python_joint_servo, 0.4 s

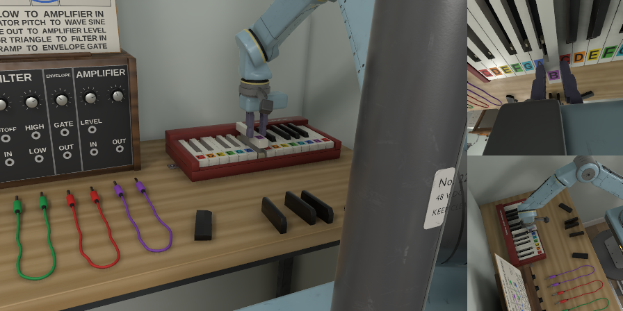R joints 24 49 24 84 -39 61 -10, 642 -102 84, 0 0 -100, 1 -100 0, 21. Torso joints 493. Camera -220 361 415, 84 -41 -37, -42 -91 4
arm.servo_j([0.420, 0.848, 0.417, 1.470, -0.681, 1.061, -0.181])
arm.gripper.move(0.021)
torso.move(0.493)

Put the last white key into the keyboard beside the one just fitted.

arm.servo_j([0.419, 0.867, 0.416, 1.459, -0.677, 1.045, -0.178])
arm.gripper.move(0.000)
